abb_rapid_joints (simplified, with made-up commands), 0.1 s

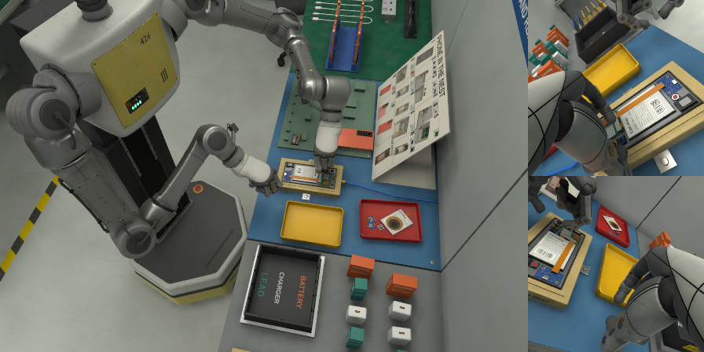R joints 20 12 -68 122 -17 -99 63, 441 42 874, 11 2 -99, 98 15 11, 9, tips 17 33 122, 18 69 123, 7 47 80, -11 43 71. L joints 21 52 -34 118 68 -63 -22, 530 220 855, 1 0 -100, -35 94 0, 19, tips 16 -26 122, 17 -76 123, 7 -47 80, -11 -44 71. Torso joints 778. Base. Camera 820 -463 1860, -34 45 -82, 84 53 -6
T_ROB_R: MoveAbsJ [20.4,11.7,-67.9,121.5,-16.9,-98.5,62.5], v10, fine, tool0;
T_ROB_R: g_MoveTo 8.8;
T_ROB_R: Set_thumb [16.8,33.0,122.1];
T_ROB_R: Set_index [18.2,68.9,123.2];
T_ROB_R: Set_middle [6.9,47.3,80.0];
T_ROB_R: Set_ring [-10.8,43.3,71.2];
T_ROB_L: MoveAbsJ [21.0,51.8,-34.4,118.1,67.8,-63.3,-22.4], v10, fine, tool0;
T_ROB_L: g_MoveTo 19.2;
T_ROB_L: Set_thumb [15.7,-26.1,121.8];
T_ROB_L: Set_index [17.1,-75.8,123.4];
T_ROB_L: Set_middle [7.1,-47.0,80.1];
T_ROB_L: Set_ring [-10.7,-43.6,71.5];
Set_torso [778.5];
Set_base [0.0,0.0,0.0];

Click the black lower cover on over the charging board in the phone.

T_ROB_R: g_MoveTo 9.1;
T_ROB_R: Set_thumb [16.5,32.9,122.1];
T_ROB_R: Set_index [18.1,69.0,123.2];
T_ROB_R: Set_middle [6.8,47.7,79.9];
T_ROB_R: Set_ring [-10.8,43.5,71.0];
T_ROB_L: MoveAbsJ [15.0,56.6,-32.1,123.7,68.7,-61.5,-22.7], v300, fine, tool0;
T_ROB_L: g_MoveTo 22.7;
T_ROB_L: Set_thumb [15.3,-23.1,121.8];
T_ROB_L: Set_index [16.7,-78.0,123.3];
T_ROB_L: Set_middle [7.0,-46.6,79.4];
T_ROB_L: Set_ring [-10.7,-43.7,71.5];
Set_base [0.2,0.0,0.0];
